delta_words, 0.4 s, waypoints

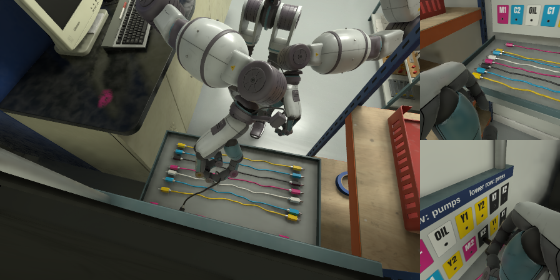R -13 514 156, 6 85 -52, -99 -1 -13, 0, tips 25 50 132, 28 65 134, 9 56 79. L 189 695 412, -41 89 -21, -45 1 89, 17, tips 24 -32 133, 25 -84 135, 9 -55 93. Base. Camera 1539, -7 88 46, 100 7 0

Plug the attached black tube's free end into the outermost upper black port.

R left 17 up 10 near 18 cw 5 open 1t504524485i505477484m500500500 L right 0t500500500i500500500m500500500 B500500500
